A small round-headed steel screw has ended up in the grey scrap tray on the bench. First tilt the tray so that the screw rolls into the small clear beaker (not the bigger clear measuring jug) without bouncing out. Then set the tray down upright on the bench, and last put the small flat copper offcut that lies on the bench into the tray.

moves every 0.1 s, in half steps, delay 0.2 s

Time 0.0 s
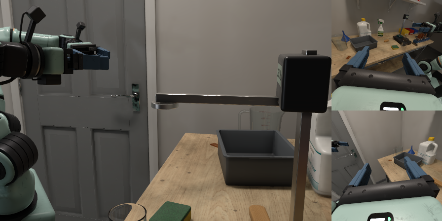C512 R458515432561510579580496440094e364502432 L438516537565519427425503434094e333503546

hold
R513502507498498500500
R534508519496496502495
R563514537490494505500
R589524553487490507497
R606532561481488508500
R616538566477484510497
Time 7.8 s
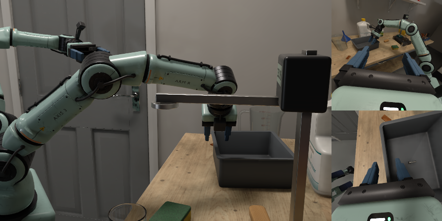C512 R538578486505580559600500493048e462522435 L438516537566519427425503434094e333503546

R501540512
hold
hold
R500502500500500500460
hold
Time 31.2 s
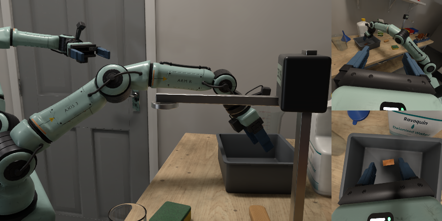C512 R570578478555583511520500402064e463529465 L438516537565519427425503434094e333503546

R441426487
R463456491
hold
hold
hold
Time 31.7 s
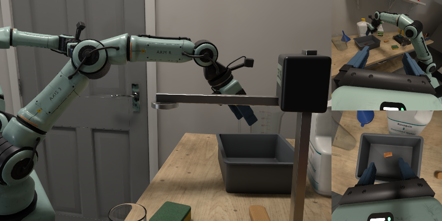C512 R557560475555582512520500402064e450514463 L438516537565519427425503434094e333503546

hold
hold
hold
hold
hold
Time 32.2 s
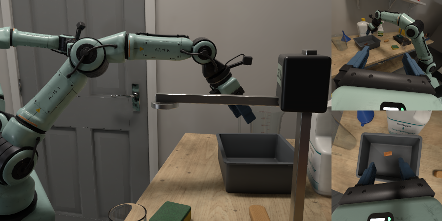C512 R557559475555583511520500402064e450514462 L438516537566519427425503434094e333503546

hold
hold
hold
hold
hold
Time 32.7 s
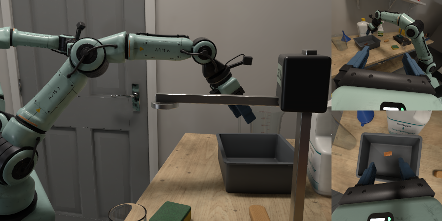C512 R557559475555583511520500402064e450514462 L438516537566519427425503434094e333503546

done
